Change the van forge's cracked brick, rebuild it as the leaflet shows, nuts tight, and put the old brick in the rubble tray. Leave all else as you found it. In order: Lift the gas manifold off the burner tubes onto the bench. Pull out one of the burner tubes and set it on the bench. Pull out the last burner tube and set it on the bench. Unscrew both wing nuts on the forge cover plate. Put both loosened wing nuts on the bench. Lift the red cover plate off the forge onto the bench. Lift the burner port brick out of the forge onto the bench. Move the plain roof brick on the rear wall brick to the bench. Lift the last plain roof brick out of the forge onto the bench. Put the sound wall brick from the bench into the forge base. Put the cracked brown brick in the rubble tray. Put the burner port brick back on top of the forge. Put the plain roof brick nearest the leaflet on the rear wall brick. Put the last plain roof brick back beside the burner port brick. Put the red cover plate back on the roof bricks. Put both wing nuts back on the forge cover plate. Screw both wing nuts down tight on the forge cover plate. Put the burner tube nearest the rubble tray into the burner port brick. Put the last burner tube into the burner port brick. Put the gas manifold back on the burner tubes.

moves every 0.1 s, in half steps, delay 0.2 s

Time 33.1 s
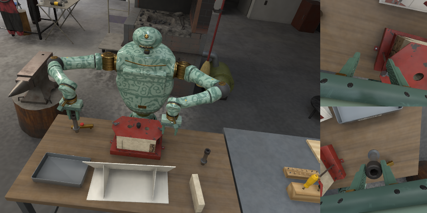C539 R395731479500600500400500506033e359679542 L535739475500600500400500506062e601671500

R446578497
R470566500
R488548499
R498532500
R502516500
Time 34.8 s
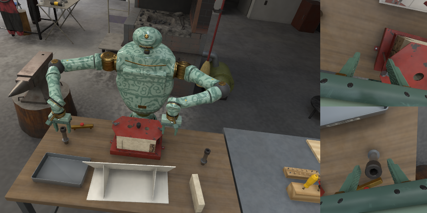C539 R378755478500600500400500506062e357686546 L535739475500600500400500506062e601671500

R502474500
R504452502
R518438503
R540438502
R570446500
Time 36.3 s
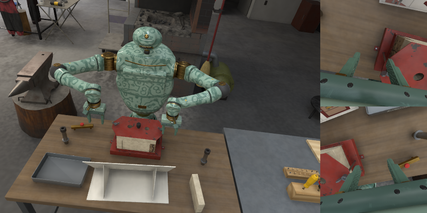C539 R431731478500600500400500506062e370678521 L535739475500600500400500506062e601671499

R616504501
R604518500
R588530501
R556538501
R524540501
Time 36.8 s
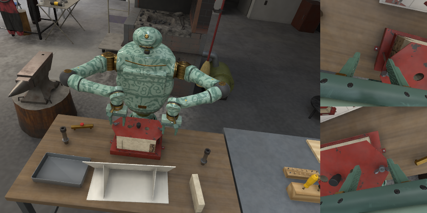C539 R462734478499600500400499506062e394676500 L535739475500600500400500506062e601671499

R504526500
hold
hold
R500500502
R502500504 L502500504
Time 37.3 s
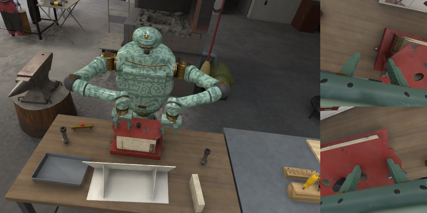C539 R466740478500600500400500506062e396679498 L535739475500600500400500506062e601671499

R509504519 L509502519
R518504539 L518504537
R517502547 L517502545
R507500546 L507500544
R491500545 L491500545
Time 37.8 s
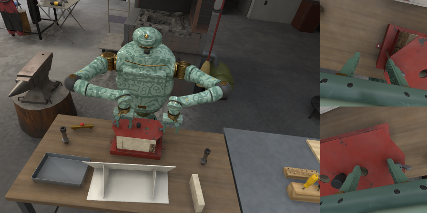C539 R468740484500600500400500506063e397679498 L537740481500600500400500506063e605671503

R476500541 L476498541
R464498526 L462498526
R454498507 L452498507
R459498484 L457500485
R470500468 L468498468500500500500
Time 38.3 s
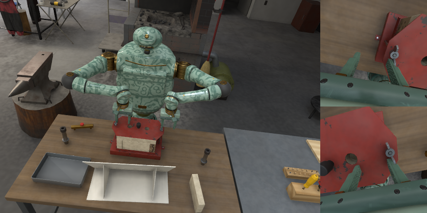C539 R463740492501600500400501506062e393678500 L532740488500600500400500506062e602670501

R483500457500500502500 L483498457
R493500454 L495498454
R511498457 L513500457
R528498464 L530500464
R543498481e537508478 L543498481
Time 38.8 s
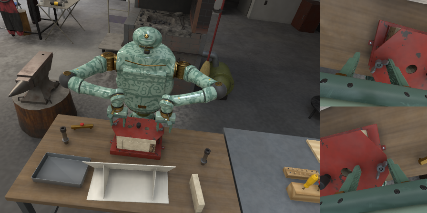C539 R458740483500600500400500506062e389679503 L527740479500600500400500506062e595670496

R548498501 L548498501
R539500522 L539500522
R526500538 L526500538
R513498547 L511498545
R501498548 L501498546
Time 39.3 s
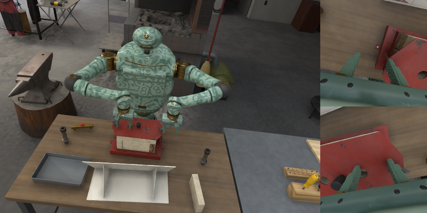C539 R467740482499600500400499506063e397679498 L537740478500600500400500506063e602671501

R485498543 L485498543
R468498534 L468500534
R455500515 L453500515
R452500497 L452500497
R463500476 L463498478
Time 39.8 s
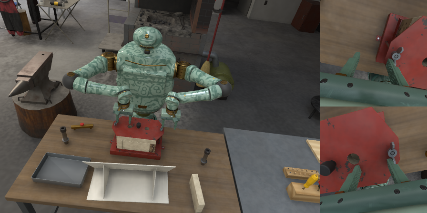C539 R465740492500600499400500506062e394678500 L534740488500600499400500506062e603670502

R480498461 L478498461
R493498454 L491498454
R503500454 L503498454
R520500461 L520498461
R536498474 L536500474
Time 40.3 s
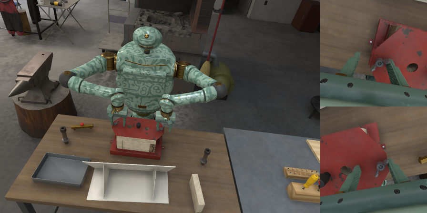C539 R458740484500600500400500506062e388678503 L527740480500600501400500506062e595669496

R546498495e539506478 L548500493
R547498511 L547500511
R534500528 L534498528
R518498541 L518498541
R503498550 L505498548
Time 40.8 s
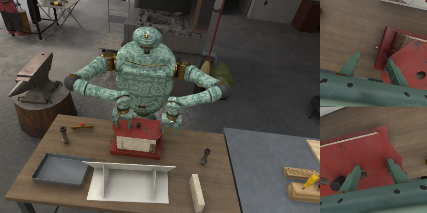C539 R467740481500600500400500506063e397679498 L536740477500600500400500506063e602671500

R493498549 L493498549
R476498537 L476500539
R461498524 L461500524
R454500503 L452500503
R455500489 L453498489
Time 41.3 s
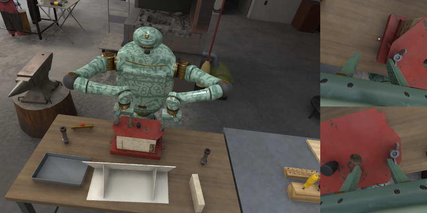C539 R466740491500600499400500506062e395677499 L535740487500600500400500506062e604670502

R469500488 L469498490
hold
hold
hold
hold
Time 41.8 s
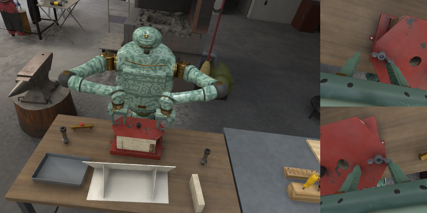C539 R458740490500600500400500506062e388678504 L527740486500600500400500506062e596669497

R497498482 L497498480
R498498464 L498498462
R503498452 L503498452
R511498453 L511498453
R526498466 L526498468
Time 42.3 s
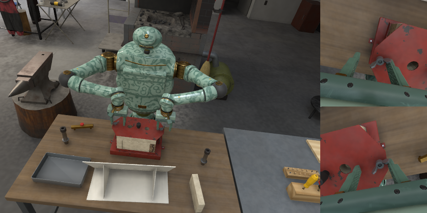C539 R458740485500600500400500506062e388678503 L527740481500600500400500506062e596669496

R541498484e537508478 L541498486
R546498505 L546498505
R541498524 L541498522
R526498538 L526500536
R511498545 L511500543
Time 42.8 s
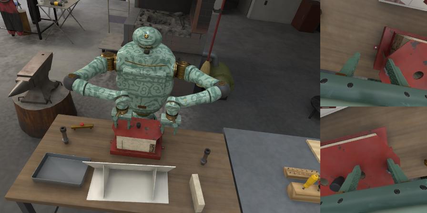C539 R466740480500600500400500506063e396679499 L535739477500600500400500506063e601670499

R497500548 L497500548
R485500547 L487498547
R470498534 L468498534
R457498515 L455498515
R453500491 L453500493
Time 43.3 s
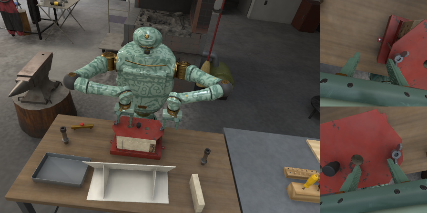C539 R467740491500600499400500506062e396677499 L536739487500600500400500506062e605670503

R460500474 L461498476
R478500461 L476498463
R491500456 L491498456
R507498455 L507500453
R520498459 L522500459
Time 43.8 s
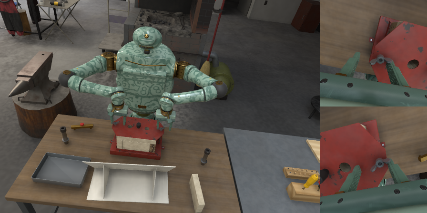C539 R458740486500600500400500506062e388678504 L527739483500600500400500506062e596669496

R536498474 L536498474
R548498493e539506478 L548498493
R543498515 L543498515
R532500532 L534500532
R519500543 L519500543
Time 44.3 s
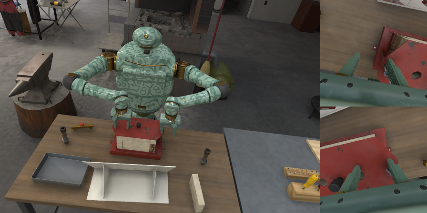C539 R465739480500600500400500506063e395678499 L534739476500600500400500506063e600670499

R507498548 L507498546
R491498545 L489498545
R474500536 L474500538
R459500522 L459500522e468500474
R454498505 L452498505
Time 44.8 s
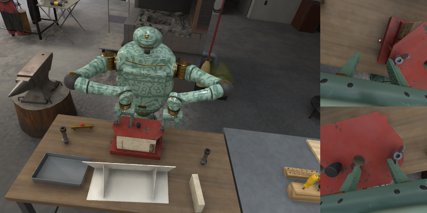C539 R467739490500600499400500506062e397677498 L536739486500600500400500506062e605670503

R461498482 L461500482
R474500465 L474500465
R487500457 L487500457
R497498456 L499498456
R514498461 L516498461
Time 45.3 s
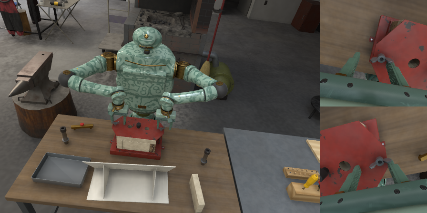C539 R458739486500600500400500506062e388678503 L527739482500600500400500506062e596670496

R524498471 L524498471
R509498487 L507498490
R481500509 L481500509
R464500530 L464498530
R464500542 L464500542
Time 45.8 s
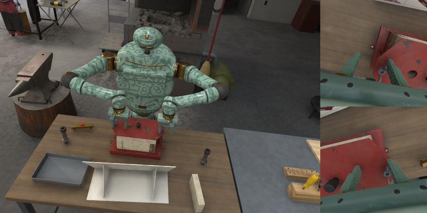C539 R460739480500600500400500506062e392678501 L529739476500600500400500506062e597670497

R480500531 L480500531
hold
hold
hold
R500498502500500500460 L500498502500500500460
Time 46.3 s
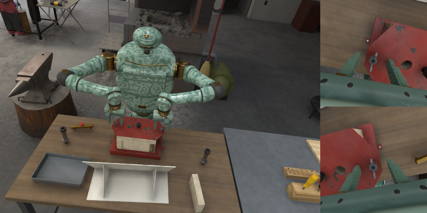C539 R454740486500600500400500506062e385677506 L523739482500600500400500506062e592669494

R500498502500500500460 L500498502500500500460
R500498500500500500460 L500500500500500500468
R500500500500500500480 L500500500
hold
hold
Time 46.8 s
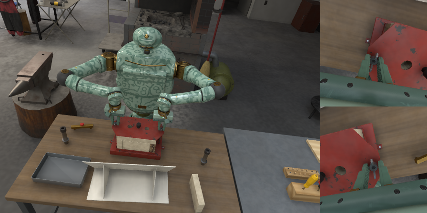C539 R454739486500600500400500506022e385677506 L523739482500600500400500506017e592669494

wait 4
R500496502 L500496502
R500480502 L500482502
R498464500e494484504 L502464500
R486464497 L512460493500498500500
R472476494500498500500 L525468482
R451502487 L542498471500498500500
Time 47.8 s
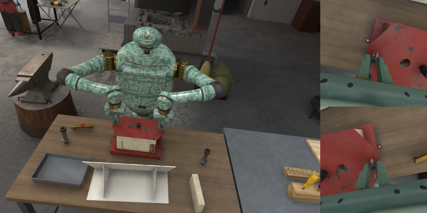C539 R454736486500600500400500506017e385675506 L523736482500600500400500506017e593667495

R433528482500498500500 L558528460500496500500
R425552480500496500500 L565554456500496500500
R429566480 L565566456500496498500
R433576482500498502500 L564576458500496498500
R437580484500496502500 L560580460498496500500
